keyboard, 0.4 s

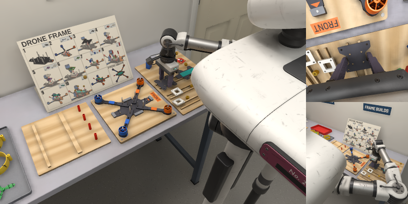R 77 773 930, -1 100 0, -57 0 82, 54. Base. Camera 800, 2 70 71, 100 -2 0

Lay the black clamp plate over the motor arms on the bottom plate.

> r5 s1 x17
